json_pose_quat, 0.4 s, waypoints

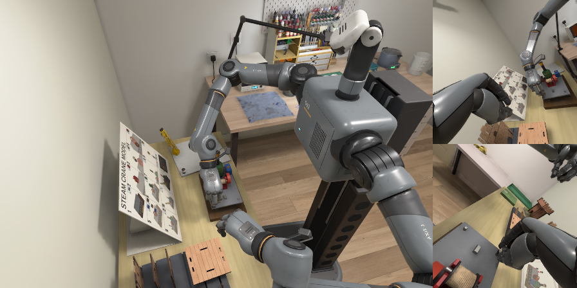R 461 15 98, 7 6 -100, -11 99 5, 6, tips 16 34 124, 24 57 126, 6 56 124, -13 42 56. L 436 263 296, 20 -36 -91, -54 74 -41, 4, tips 17 -36 124, 24 -57 124, 6 -56 125, -13 -57 121. Base. Camera 525 620 948, -9 -73 -68, -99 13 -1
{"right": {"position": [0.461, 0.015, 0.098], "rotation": [0.037, -0.056, 0.997, 0.028], "gripper": 0.006, "thumb": [0.016, 0.034, 0.124], "index": [0.024, 0.057, 0.126], "middle": [0.006, 0.056, 0.124], "ring": [-0.013, 0.042, 0.056]}, "left": {"position": [0.436, 0.263, 0.296], "rotation": [0.041, -0.298, 0.931, -0.206], "gripper": 0.004, "thumb": [0.017, -0.036, 0.124], "index": [0.024, -0.057, 0.124], "middle": [0.006, -0.056, 0.125], "ring": [-0.013, -0.057, 0.121]}, "base": [0.000, 0.000, 0.000]}

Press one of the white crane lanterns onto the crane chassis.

{"right": {"position": [0.461, 0.015, 0.088], "rotation": [0.033, -0.057, 0.998, 0.025], "gripper": 0.000, "thumb": [0.019, 0.054, 0.117], "index": [0.023, 0.043, 0.121], "middle": [0.006, 0.048, 0.120]}, "left": {"thumb": [0.017, -0.036, 0.123], "index": [0.024, -0.056, 0.124], "middle": [0.006, -0.057, 0.125], "ring": [-0.014, -0.058, 0.121]}}
